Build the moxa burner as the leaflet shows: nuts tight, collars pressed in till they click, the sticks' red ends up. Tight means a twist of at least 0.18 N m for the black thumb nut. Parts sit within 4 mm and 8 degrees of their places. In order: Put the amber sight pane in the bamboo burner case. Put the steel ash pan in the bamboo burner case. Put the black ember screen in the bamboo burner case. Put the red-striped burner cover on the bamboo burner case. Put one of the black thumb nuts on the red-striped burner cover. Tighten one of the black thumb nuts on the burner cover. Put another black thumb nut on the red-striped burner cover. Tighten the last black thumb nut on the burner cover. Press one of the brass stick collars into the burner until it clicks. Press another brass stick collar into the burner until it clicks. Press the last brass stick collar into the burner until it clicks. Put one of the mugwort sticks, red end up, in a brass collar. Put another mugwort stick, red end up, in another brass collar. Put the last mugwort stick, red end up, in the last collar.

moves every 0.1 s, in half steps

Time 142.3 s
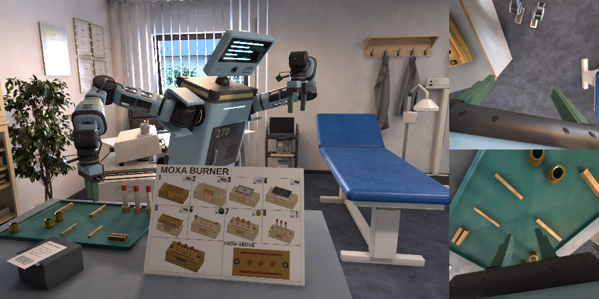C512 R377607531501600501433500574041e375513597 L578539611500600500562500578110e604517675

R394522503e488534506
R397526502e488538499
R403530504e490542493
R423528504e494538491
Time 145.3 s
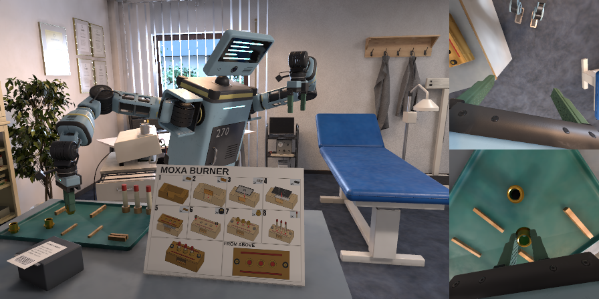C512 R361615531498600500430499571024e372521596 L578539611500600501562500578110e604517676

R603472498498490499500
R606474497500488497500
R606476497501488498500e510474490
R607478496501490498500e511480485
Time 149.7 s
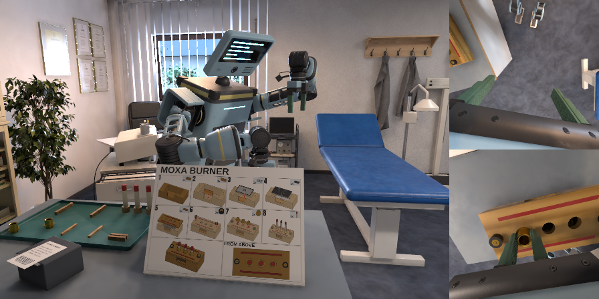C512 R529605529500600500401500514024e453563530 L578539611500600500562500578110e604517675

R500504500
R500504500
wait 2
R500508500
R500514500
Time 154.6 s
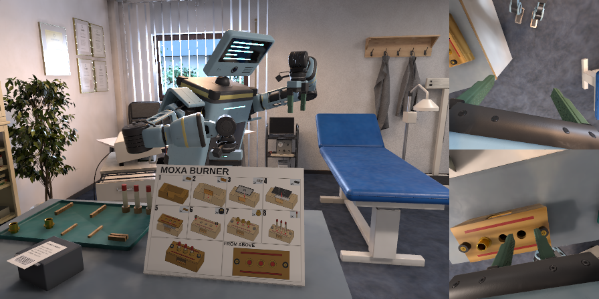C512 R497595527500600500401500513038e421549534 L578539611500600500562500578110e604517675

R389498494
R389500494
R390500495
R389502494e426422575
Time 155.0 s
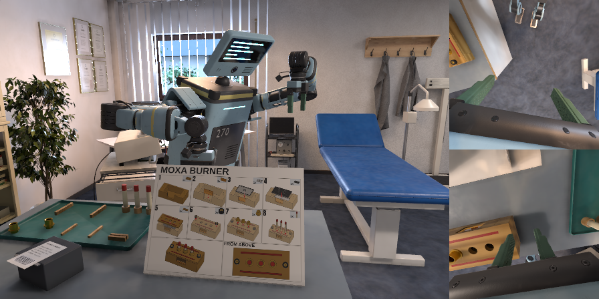C512 R473595525500600500401500513038e399531547 L578539611500600500562500578110e604517675

R389502494502500501503
R389504494
R389506494
R390506492
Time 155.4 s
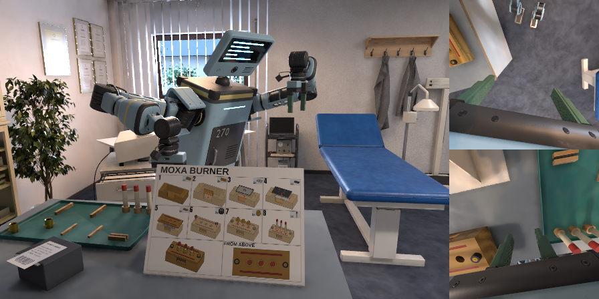C512 R448596524500600501401500513041e387517564 L578539611500600500562500578110e604517675

R389506494e468470568
R390508495e472480563
R390510495e479484556
R389512494e484490550
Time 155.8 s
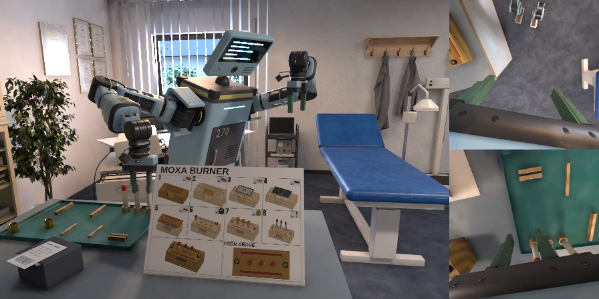C512 R424598522500600501401500513041e381512578 L578539611500600500562500578110e604517675

R389512494e484496543
R390512495e486502537
R391512493e486506529
R391514493e489512522
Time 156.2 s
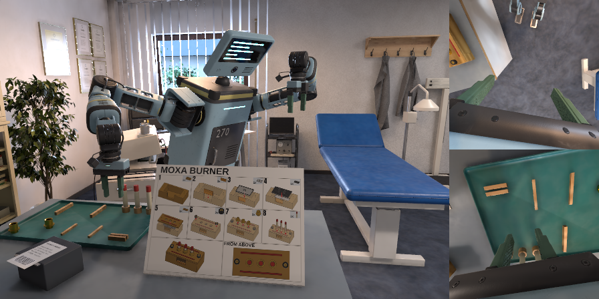C512 R400601521500600501401500513041e378512586 L578539611500600501562500578110e604517675

R390514495e490516517
R390518495e490522510
R390518495e490528503
R390522495e492532497
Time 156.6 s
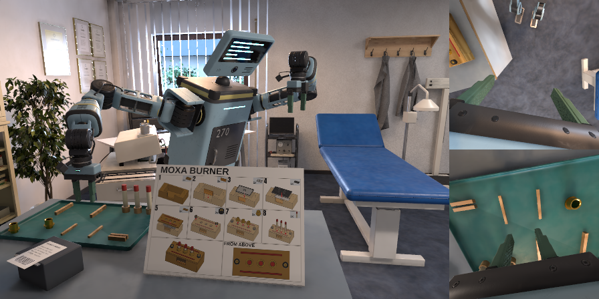C512 R376604519500600501401500513041e375517589 L578539611500600500562500578110e604517675

R393526494e493536490
R396528494e494540481
R400530495e498546476
R420530494500500503500e500544476
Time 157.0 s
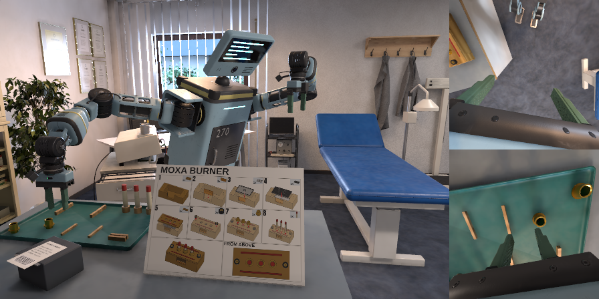C512 R353611518500600501401500513041e374526585 L578539611500600500562500578110e604517675

R446526496
R474514499
R493504500
hold
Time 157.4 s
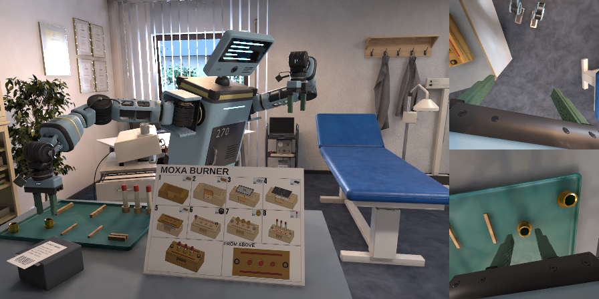C512 R345614517500600501401500513041e374531583 L578539611500600500562500578110e604517675

hold
R499514502
R498530503
R499532502
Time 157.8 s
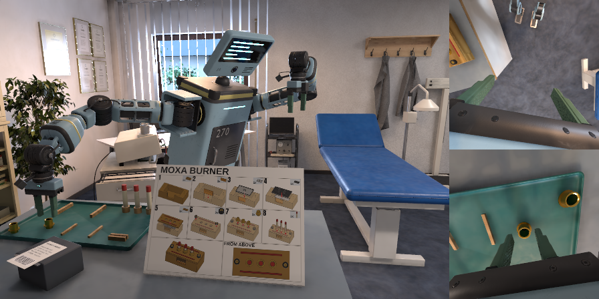C512 R345618518499600501401499513041e374532582 L578539611500600500562500578110e604517675

R500528500
R500526500
R501522498
R500512500
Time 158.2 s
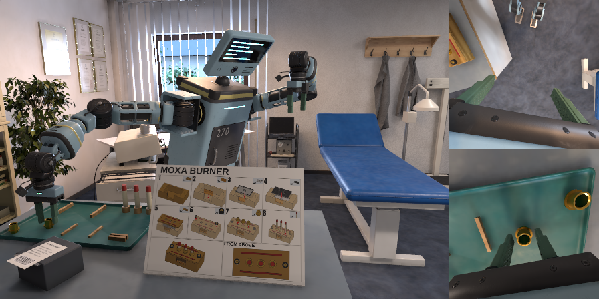C512 R345623518499600501401499513041e375535581 L578539611500600500562500578110e604517675

hold
R500500500
hold
R500500500498500499477
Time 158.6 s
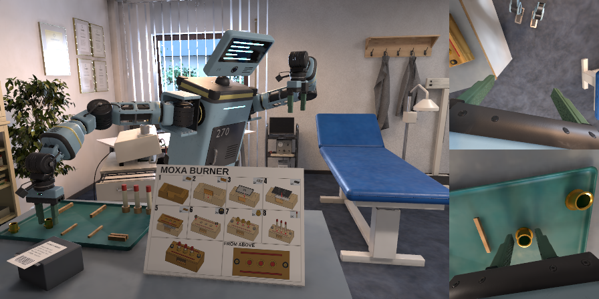C512 R345624518499600500401499513041e375535581 L578539611500600500562500578110e604517675

hold
hold
hold
hold
R500500500502500501492
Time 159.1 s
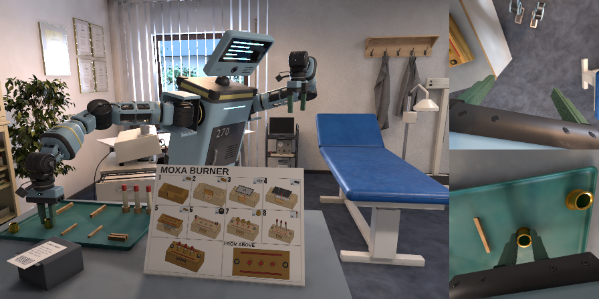C512 R345624518500600500401500513024e375535581 L578539611500600500562500578110e604517675

hold
hold
R512484501
R527466500500498500500
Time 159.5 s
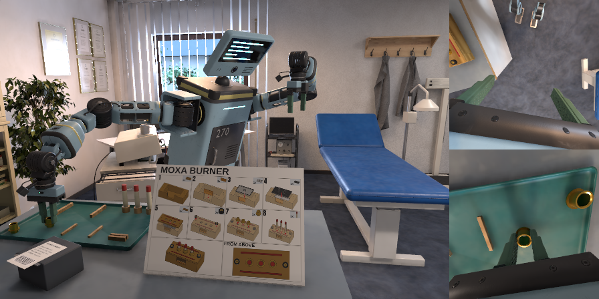C512 R347621518499600500401499513024e375534581 L578539611500600501562500578110e604517675

R555460503500494500500e495460524
R584464506501490498500e497456528
R600468505501488498500e501454523
R604470506501488498500e503458517
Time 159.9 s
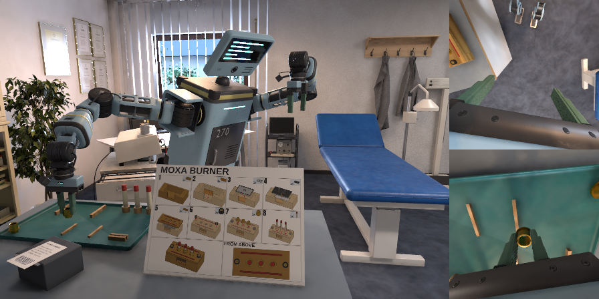C512 R365613519499600501400499505024e374524586 L578539611500600501562500578110e604517675

R604472506498488499500e505462511
R606474507500488500500e506468505
R609476507501486498500
R607478506501486498500
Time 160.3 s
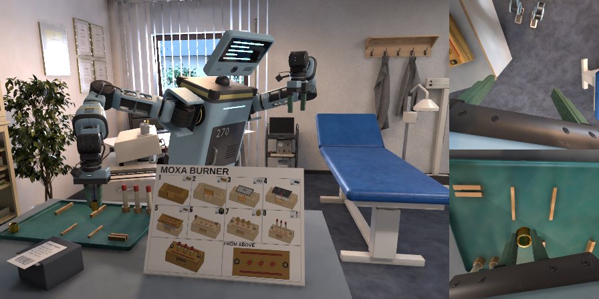C512 R388608521499600500400499495024e375517588 L578539611500600501562500578110e604517675

R607480506501486498500
R609480507501484498500e510492483
R606480507501484498500e509498477
R607482506500486497500e511500471
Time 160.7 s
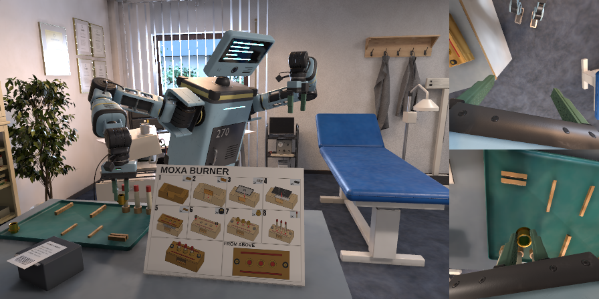C512 R412603523499600500401499484024e378514583 L578539611500600501562500578110e604517675

R607482506498484499500e512504462
R607484506500484500500e516510454
R607484506501484498500e519516447
R609488507501484498500e523522440
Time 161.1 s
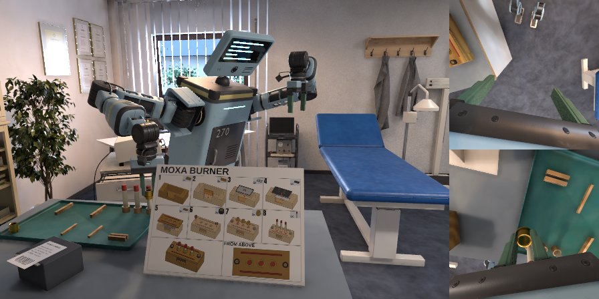C512 R435599524500600500404500472024e381516574 L578539611500600501562500578110e604517675

R609486507500486500500e528528437
R609488507500486500500e535536431
R609488507500484500500e540544428
R609490507500484500500
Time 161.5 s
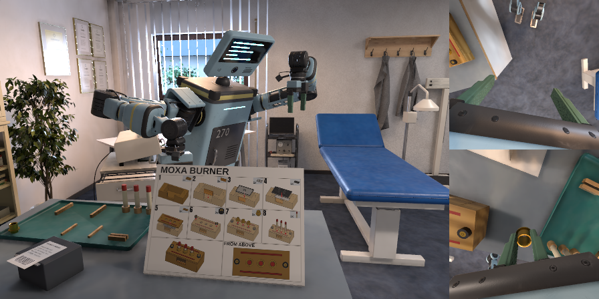C512 R459596526499600500408499461024e389524559 L578539611500600500562500578110e604517675

R607492506501486498500
R609494507501486498500
R609494507500486500500
R609496507498486499500
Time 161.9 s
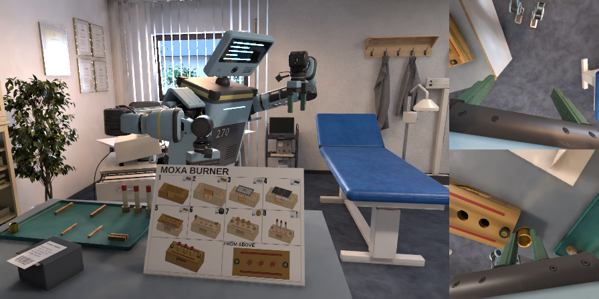C512 R483595528499600500413500451024e405538542 L578539611500600501562500578110e604517675

R610500505498486499500
R609504507500488500500e606560453
R606510507500488500500e606548463
R601516506498488499500
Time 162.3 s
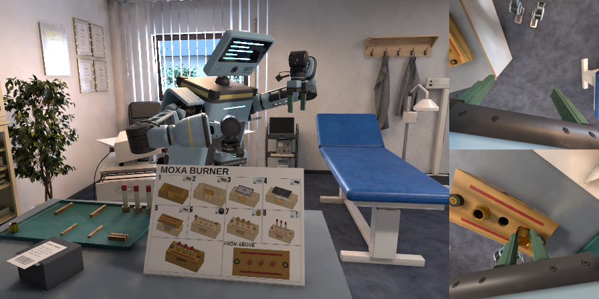C512 R507596529499600500418500443024e427551532 L578539611500600500562500578110e604517675

R580522506500492500500
R554518504498494499500
R526514501
hold
